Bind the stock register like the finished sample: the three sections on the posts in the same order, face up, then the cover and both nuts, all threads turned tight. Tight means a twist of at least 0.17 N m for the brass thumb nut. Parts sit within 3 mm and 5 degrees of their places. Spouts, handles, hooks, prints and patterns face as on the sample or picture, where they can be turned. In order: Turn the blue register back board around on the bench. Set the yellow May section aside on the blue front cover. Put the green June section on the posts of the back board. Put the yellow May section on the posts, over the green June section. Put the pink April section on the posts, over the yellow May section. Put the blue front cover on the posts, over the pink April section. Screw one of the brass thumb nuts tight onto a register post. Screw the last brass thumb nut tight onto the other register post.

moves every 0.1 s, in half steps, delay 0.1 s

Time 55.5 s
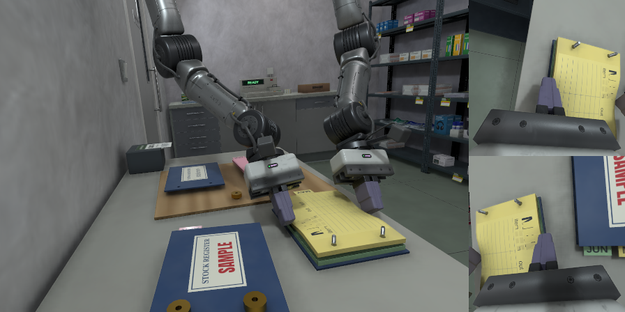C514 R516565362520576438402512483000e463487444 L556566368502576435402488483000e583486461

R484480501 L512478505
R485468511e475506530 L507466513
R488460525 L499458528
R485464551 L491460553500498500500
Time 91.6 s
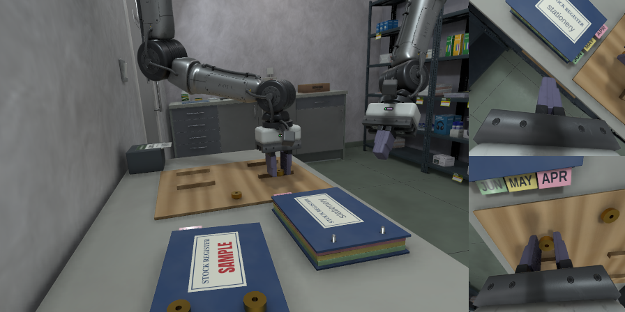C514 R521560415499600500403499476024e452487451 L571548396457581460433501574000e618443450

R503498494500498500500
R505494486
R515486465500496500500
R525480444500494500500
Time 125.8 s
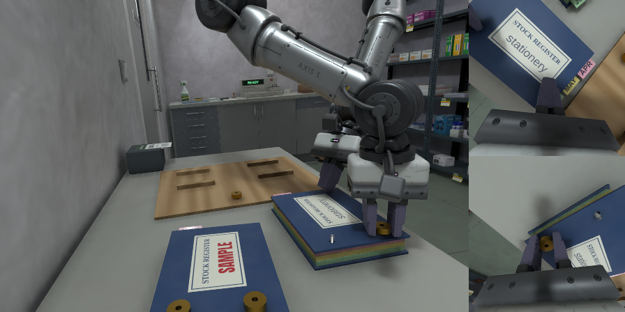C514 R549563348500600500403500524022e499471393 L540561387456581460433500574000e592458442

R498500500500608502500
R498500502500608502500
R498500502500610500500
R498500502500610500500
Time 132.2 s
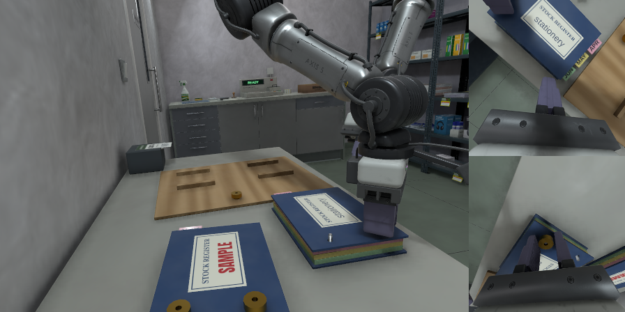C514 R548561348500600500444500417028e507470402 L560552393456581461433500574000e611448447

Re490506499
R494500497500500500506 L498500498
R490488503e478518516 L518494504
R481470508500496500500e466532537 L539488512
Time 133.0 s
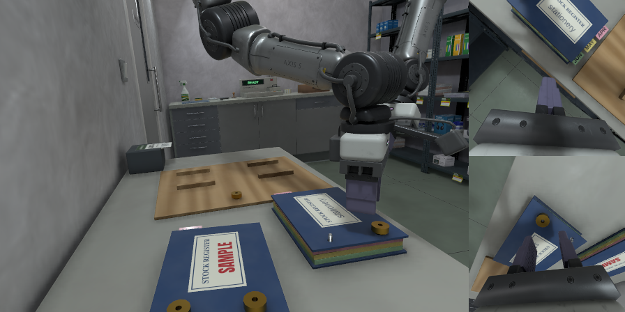C514 R540553352500600500448500414040e495480414 L571548396456581461433500574000e618442450

R450492523500490500500
R469496511500494500500
R486498505
hold
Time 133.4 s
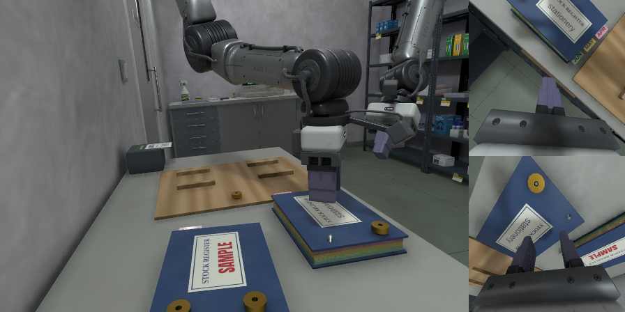C514 R530551357500600500455500411043e485485423 L571548396456581461433500574000e618442450

hold
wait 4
R502500498
hold
hold
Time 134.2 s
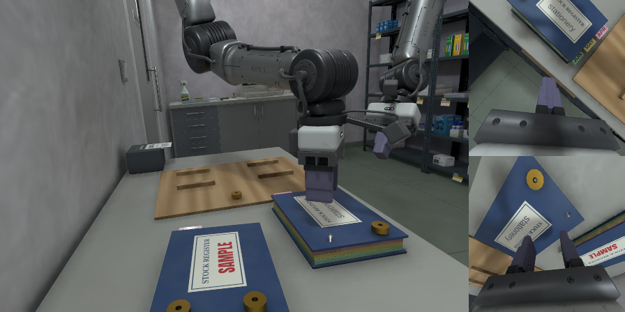C514 R529551357500600500455500411043e485485424 L571548396456581461433500574000e618442450

hold
R500500502500498500500
R493504505500494502500
R482510516500486502500
R467518529500474502500
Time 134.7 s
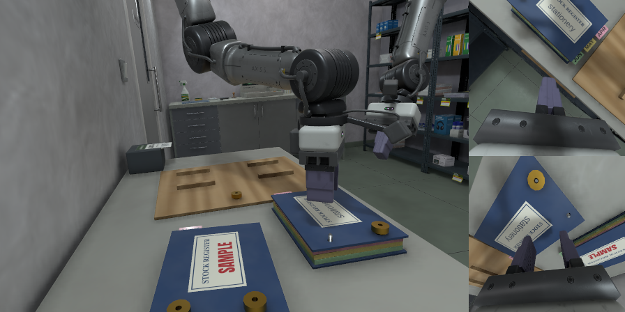C514 R529551358500600500457500410043e485485424 L571548396456581461433500574000e618442450

R456524546500460502500e458514542
R444528559500448502500e449514555
R437530570500440502500e438512567
R430528580500434502500e427508570
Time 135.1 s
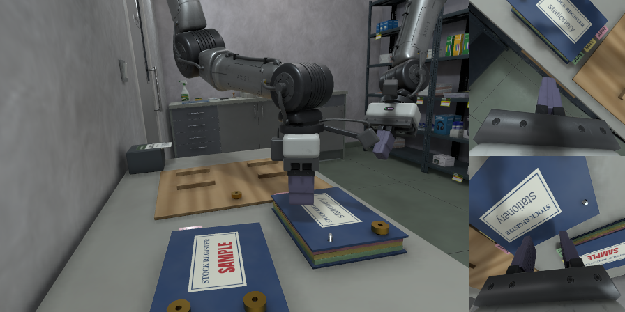C514 R521555366499600499482499402043e477488432 L571548396456581461433500574000e618442450

R430522586500430502500e423502575
R431516592502428500500e421496575
R437510591502428500500e425490573
R442506587502432500500e429484568
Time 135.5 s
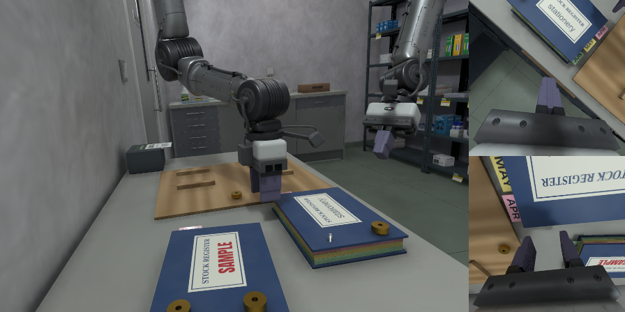C514 R507560384498600498530499405043e462488447 L571548396456581461433500574000e618442450

R450500580502440498500e438482561
R459496569502450498500e447482549
R469496551502462498500e460484536
R483496535502474498500e476488524
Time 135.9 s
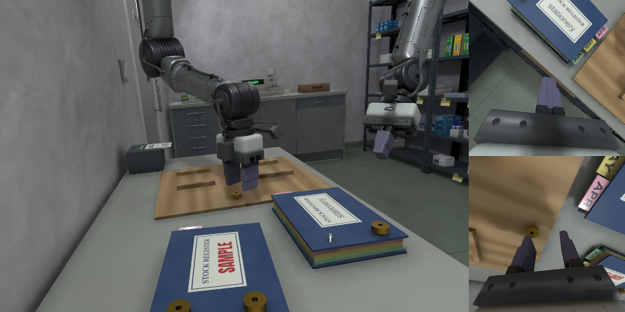C514 R497560401499600499568500427043e449485460 L571548396456581461433500574000e618442450

R492498517502488500500
hold
hold
R500500500500500500500
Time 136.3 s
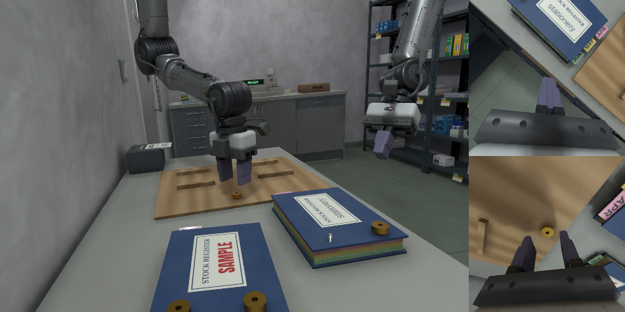C514 R494560405500600500576500435043e445483464 L571548396456581461433500574000e618442450

R500500500
R500504500
R500510500
R500522500
R500534500
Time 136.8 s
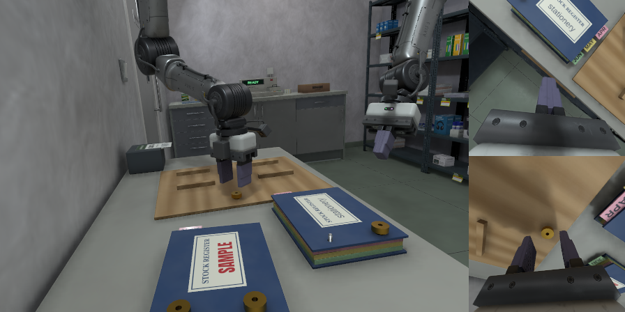C514 R494561406500600500576500435043e445483463 L571548396456581461433500574000e618442450

R500536500
R500532500
R500520500
R500510500
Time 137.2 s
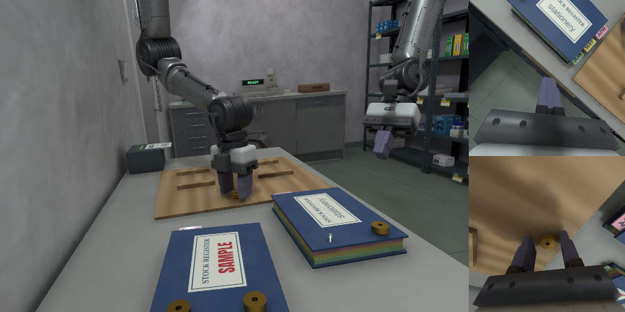C514 R494568406500600500576500435043e447484461 L571548396456581461433500574000e618442450

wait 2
R500500500500500500485
hold
R500502500
hold
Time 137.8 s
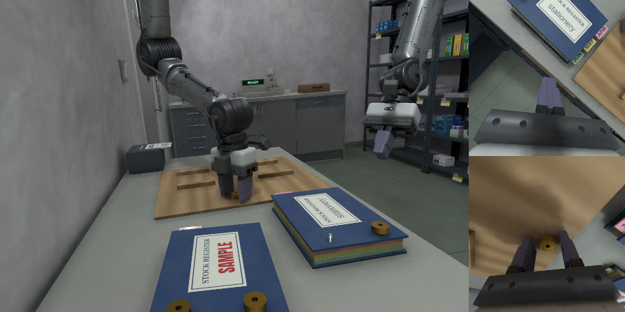C514 R494569406500600500576500435043e447484461 L571548396456581461433500574000e618442450

hold
hold
R500500500500500500491
hold
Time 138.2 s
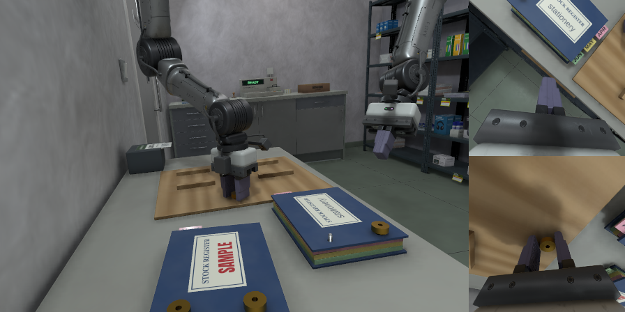C514 R494569406500600500576500435028e447484461 L571548396456581461433500574000e618442450

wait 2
R500500500500500500495
hold
R500496500
R500492500
R500478500
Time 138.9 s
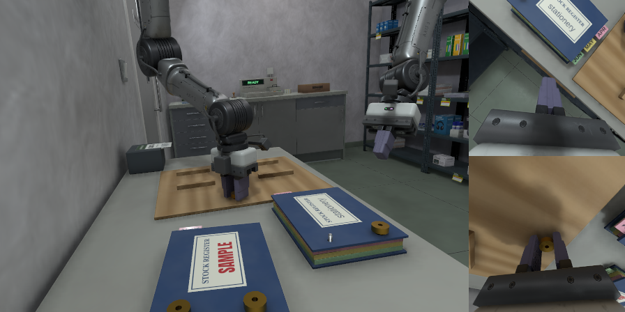C514 R494569405500600500576500435023e447484461 L571548396456581461433500574000e618442450

R500462500
R500458500
R500470500
R500482500
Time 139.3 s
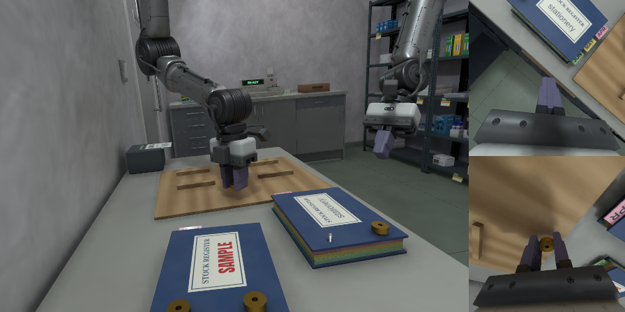C514 R494562405500600500576500435023e446483463 L571548396456581461433500574000e618442450

hold
hold
hold
R502498496500498500500
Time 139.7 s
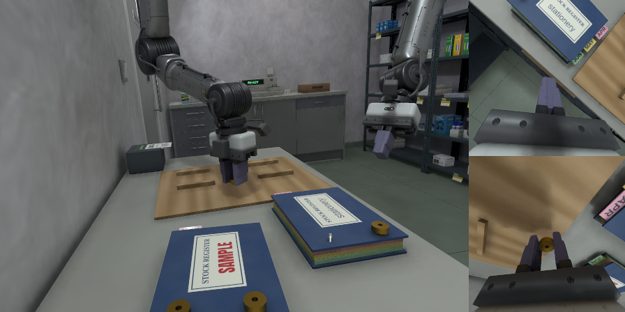C514 R494560405500600500576500435023e446483464 L571548396456581461433500574000e618442450

R507496491500494500500
R516488475500486500500
R524482458500478500500
R534480441500468500500e502518432
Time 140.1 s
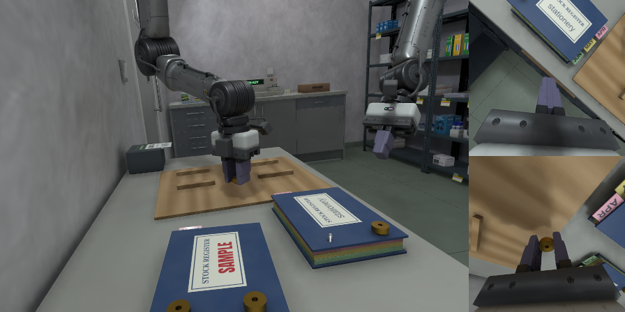C514 R496559402500600500580500441023e446484462 L571548396456581461433500574000e618442450

R538482433500464500500
R543488430500462500500
R545494428500462498500
R543498426500462498500
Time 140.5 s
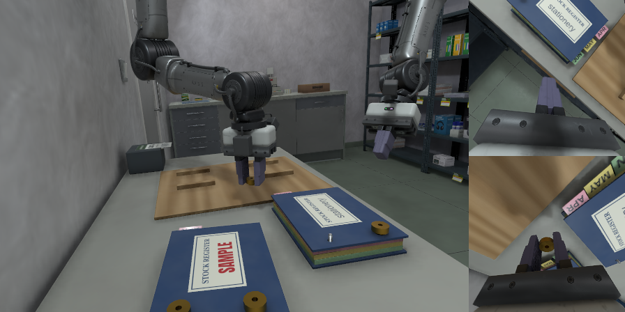C514 R504556388500600500593500463023e448487447 L571548396456581461433500574000e618442450

R543498428500462500500 L500500500
R543498428500462500500
R545498428500462500500
R543500426500462500500
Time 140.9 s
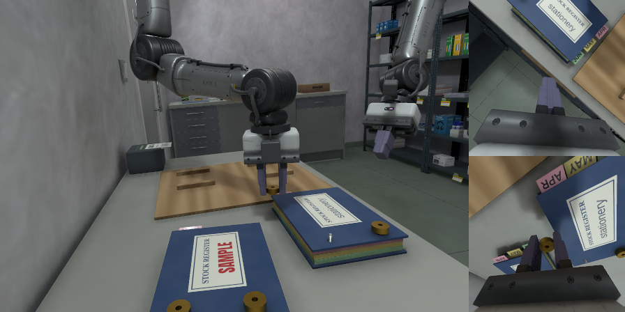C514 R513555373500600500599500490023e453489429 L571548396456581461433500574000e618442450

R545500428500462500500
R543502428500462500500
R543506432500462498500
R538510439500466498500
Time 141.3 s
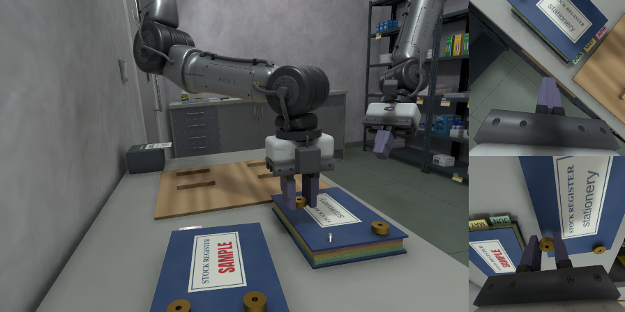C514 R521556358500600500599500517023e462487412 L571548396456581461433500574000e618442450

R531512449500472500500
R519510466498482500500
R510506483498486500500
R502502496500474500500
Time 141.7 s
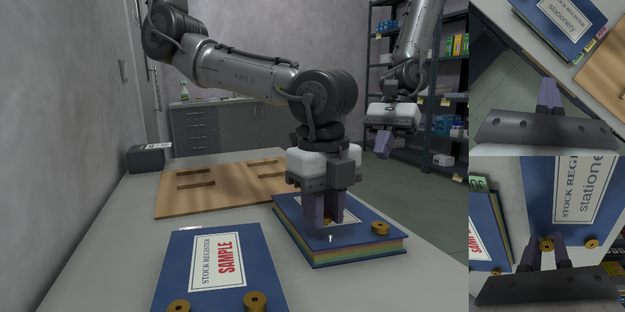C514 R527558348500600500594500534023e470483401 L571548396456581461433500574000e618442450

R500500500500454500500
R500498498500424500500 L494502497
R500500500500402500500 L482504494
R500500500500392500500 L459512490500502500500
